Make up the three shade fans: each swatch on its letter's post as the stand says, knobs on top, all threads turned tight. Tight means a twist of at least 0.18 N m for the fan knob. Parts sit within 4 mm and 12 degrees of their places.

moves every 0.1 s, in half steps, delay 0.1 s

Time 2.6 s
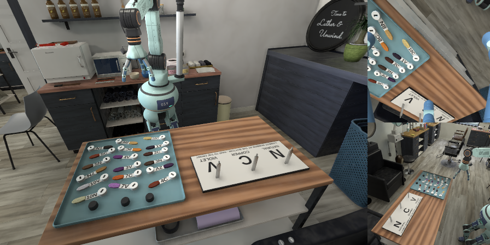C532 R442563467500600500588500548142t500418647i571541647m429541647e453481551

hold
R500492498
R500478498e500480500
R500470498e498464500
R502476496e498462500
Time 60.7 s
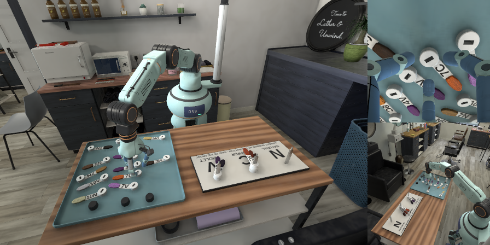C532 R446628376500600500415500447044t500470647i526515647m474515647e478538452

R502526498500510500500
R500524500500504500500
R500520500
R500512500
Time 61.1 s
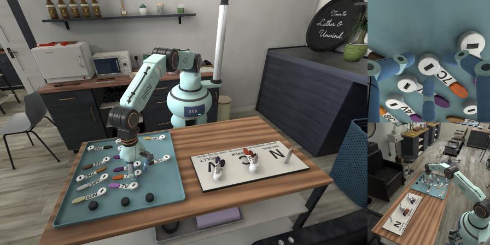C532 R447633375500600500412500453044t500470647i526515647m474515647e477541451

R500506500
R500502500
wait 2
Rt500505500i496498500m505498500
hold
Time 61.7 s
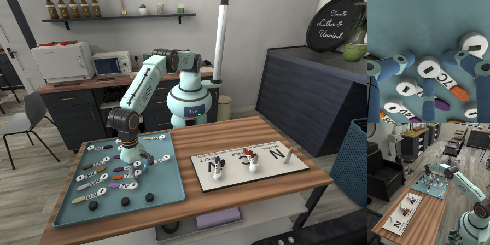C532 R447634375500600500412500453044t500470647i526515647m474515647e477542451

Rt500505500i496498500m505497500
Rt500505500i496497500m505497500
Rt500505500i496497500m504497500
Rt500505500i496497500m505497500
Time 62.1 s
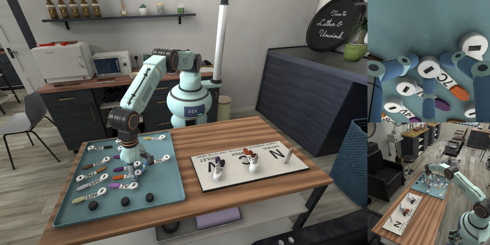C532 R447634375500600500412500453033t500476647i522513647m479512647e477542451

Rt500501500i496498500m501499500
Rt500505498i494497497m507496497
Rt500514494i483490491m518490490
Rt500522488i474485483m527484482
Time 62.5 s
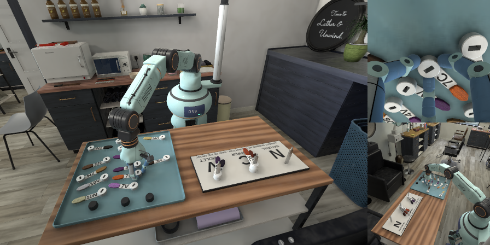C532 R447634375500600500412500453027t500479647i519511647m482511647e477542451

R500490500t500523487i473484481m529483480
R500470500i473484482
R508454501500502500500
R520446500500508500500
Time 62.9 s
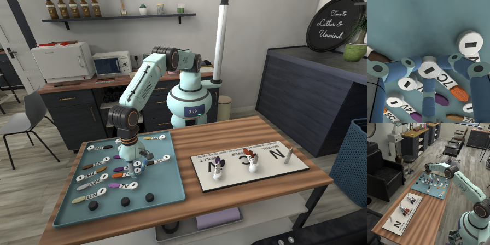C532 R447630375500600500412500453024t500481646i518510646m482510646e477540452

R544450501502516500500t500521489
R572456502502526500500
R593462500500534500500
R600470501500536500500
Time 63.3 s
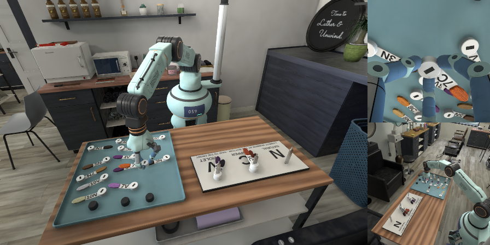C532 R459620375500600500406500467024t500481646i518510646m482510646e483531453

R602476503500536500500
R602476501500534500500
R602476501500534498500
R602476501500536498500
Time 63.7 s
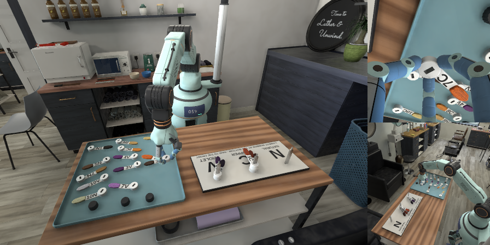C532 R481614375499600500400499493024t500481646i518510646m482510646e495521455

R600476501500536498500
R602476501500536498500
R600474501500536500500
R600476501502536500500
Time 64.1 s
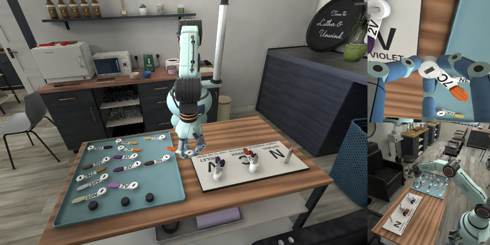C532 R503609375500600500402500520024t500481646i518510646m482510646e506516457

R600476501500534500500
R602476501500534498500
R600476503500536498500
R602480501500536500500
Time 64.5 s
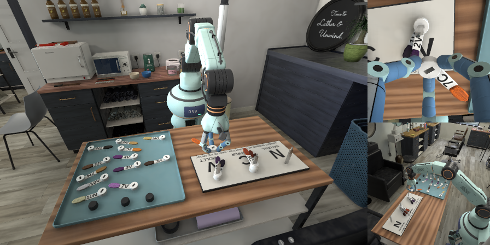C532 R525604375500600500411500545024t500481646i518510646m482510646e516515458

R602484501500534500500
R605488499500534498500
R600492501500534498500
R594496502500534500500
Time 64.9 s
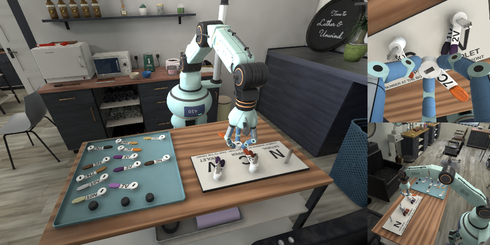C532 R548600375500600500426500567024t500481646i518510646m482510646e527518458

R582498501500528500500
R563500499500520498500
R538500500500514498500
R516500502
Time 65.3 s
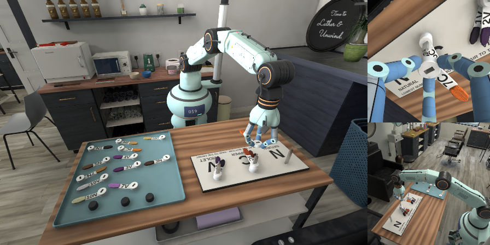C532 R564600375500600500440500580024t500481646i518510646m482510646e535525457

hold
Ri474485484m529483480
hold
R498508498
R498524496502496496500
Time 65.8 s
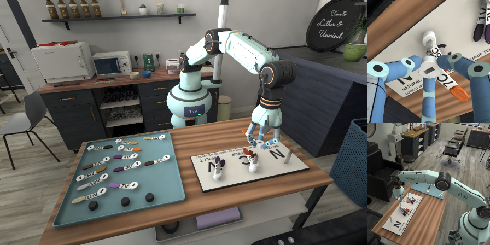C532 R565600375500600500441500581024t500481646i518511646m482510646e536525457

R498534498504496496500
R498536498
R500530500
R500524500
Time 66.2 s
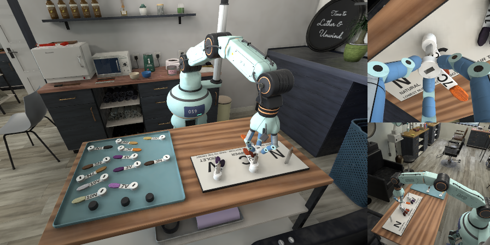C532 R565607375502600502439499580024t500481646i518511646m482510646e536529455

R500518500
R500516500
R500514500
R500512500
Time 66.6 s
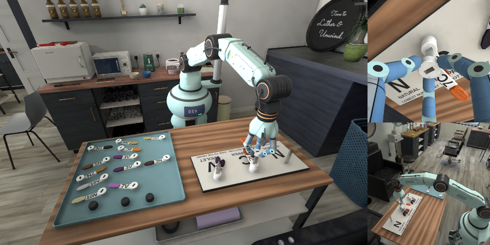C532 R565611375502600502439499580024t500481646i518511646m482510646e536530454

R500512500
R500516500
R500522500
R500528500
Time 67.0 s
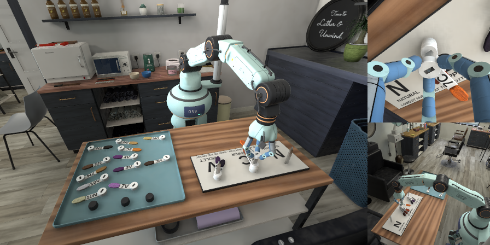C532 R565614375502600502439500580024t500481646i518511646m482510646e536532454

R500534500
R500534500
R500528500
R500518500
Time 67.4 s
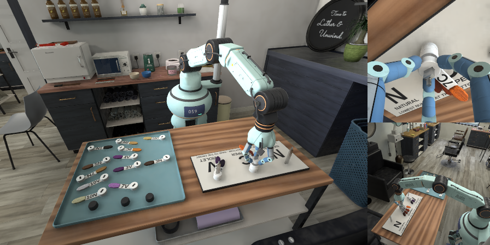C532 R565621375502600502439499580024t500481646i518511646m482510646e537534453

hold
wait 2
Rt500511495i486492493m516491491
Rt500501500i499500500m501500500
R500498500t500498500i502501500m498501500
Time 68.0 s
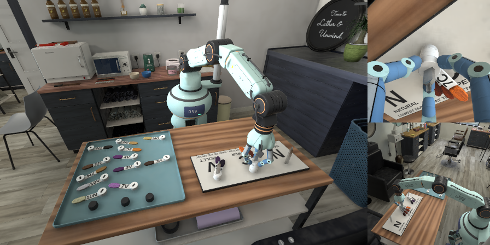C532 R565623375502600502439500580025t500481646i518511646m482510646e537535452

R500494500t500496500i503502500m497502500
R500480500t500492500i507503500m493504500
R496460502t500491500i507504500m493504499
R479440506t500494500i505502500m495503500
